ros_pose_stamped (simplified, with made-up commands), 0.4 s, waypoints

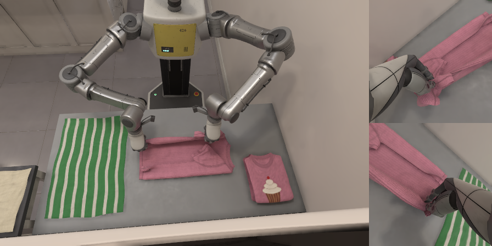R 631 -177 859, -37 -1 -93, 93 3 -37, 0, tips 19 52 132, 28 61 137, 5 58 136, -11 52 131. L 620 147 915, -32 -3 -95, -94 -6 32, 0, tips 19 -51 131, 23 -63 137, 5 -58 135, -11 -54 132. Base. Camera 1014 -6 1844, -44 4 -89, 4 100 3
right_pose: {position: {x: 0.6312, y: -0.1766, z: 0.8593}, orientation: {x: -0.682, y: -0.707, z: 0.136, w: 0.130}}
right_gripper: {position: 0.0000}
right_thumb: {thumb_x: 0.0190, thumb_y: 0.0518, thumb_z: 0.1318}
right_index: {index_x: 0.0283, index_y: 0.0609, index_z: 0.1368}
right_middle: {middle_x: 0.0052, middle_y: 0.0576, middle_z: 0.1356}
right_ring: {ring_x: -0.0111, ring_y: 0.0515, ring_z: 0.1314}
left_pose: {position: {x: 0.6200, y: 0.1468, z: 0.9152}, orientation: {x: 0.721, y: -0.673, z: -0.111, w: 0.122}}
left_gripper: {position: 0.0000}
left_thumb: {thumb_x: 0.0188, thumb_y: -0.0505, thumb_z: 0.1313}
left_index: {index_x: 0.0226, index_y: -0.0634, index_z: 0.1366}
left_middle: {middle_x: 0.0054, middle_y: -0.0580, middle_z: 0.1348}
left_ring: {ring_x: -0.0111, ring_y: -0.0538, ring_z: 0.1317}
base: {forward: 0.0000, left: 0.0000, turn_left: 0.000}

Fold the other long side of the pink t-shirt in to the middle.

right_pose: {position: {x: 0.6356, y: -0.1770, z: 0.8575}, orientation: {x: -0.679, y: -0.703, z: 0.152, w: 0.144}}
right_gripper: {position: 0.0006}
right_thumb: {thumb_x: 0.0220, thumb_y: 0.0775, thumb_z: 0.1176}
right_index: {index_x: 0.0207, index_y: 0.0375, index_z: 0.1262}
right_middle: {middle_x: 0.0054, middle_y: 0.0471, middle_z: 0.1304}
right_ring: {ring_x: -0.0111, ring_y: 0.0514, ring_z: 0.1314}
left_pose: {position: {x: 0.6374, y: 0.1466, z: 0.9102}, orientation: {x: 0.705, y: -0.684, z: -0.132, w: 0.134}}
left_thumb: {thumb_x: 0.0208, thumb_y: -0.0750, thumb_z: 0.1180}
left_index: {index_x: 0.0210, index_y: -0.0392, index_z: 0.1259}
left_middle: {middle_x: 0.0055, middle_y: -0.0492, middle_z: 0.1303}
left_ring: {ring_x: -0.0112, ring_y: -0.0542, ring_z: 0.1317}
base: {forward: -0.0001, left: 0.0000, turn_left: 0.000}
